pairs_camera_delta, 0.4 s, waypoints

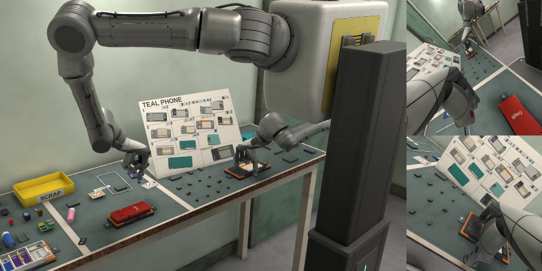R 160 131 1470, 0 94 33, -63 -25 73, 49, tips 11 5 134, 15 94 135, 7 47 80, -11 43 71. L -210 134 1275, -1 93 37, -77 23 -59, 0, tips 22 -48 87, 19 -51 134, 7 -47 80, -11 -44 71. Base. Camera 697, 2 -93 -37

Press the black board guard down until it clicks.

R: position x=+3 y=+4 z=+2 rotation rx=-1.8 ry=+0.6 rz=-2.0 grip=+2 thumb thumb_x=+0 thumb_y=+0 thumb_z=+0 index index_x=+3 index_y=+5 index_z=+1 middle middle_x=+0 middle_y=+0 middle_z=+0 ring ring_x=+0 ring_y=+0 ring_z=+0 | L: position x=-1 y=+0 z=+2 rotation rx=-0.1 ry=+0.0 rz=-0.1 thumb thumb_x=+0 thumb_y=+0 thumb_z=+1 index index_x=+0 index_y=-1 index_z=+1 middle middle_x=+0 middle_y=+0 middle_z=+0 ring ring_x=+0 ring_y=+1 ring_z=+0 | base forward=+0 left=+0 turn_left=+0.0
